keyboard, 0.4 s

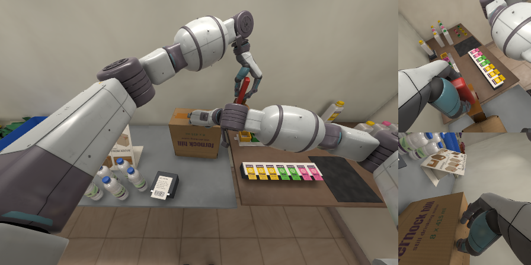R 11 448 514, 4 72 69, -97 -14 20, 39, tips 21 29 153, 34 89 155, 9 88 155. L 194 318 561, -28 95 -15, -96 -27 10, 17, tips 21 -43 153, 33 -79 154, 9 -80 154. Base. Head 0 46. Camera 1532, 0 72 70, 100 0 0

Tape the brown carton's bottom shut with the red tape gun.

R> z7 thumb -1 -3 0 index -1 -1 0 L> a9 r1 w2 j1 x15 middle 0 2 -1
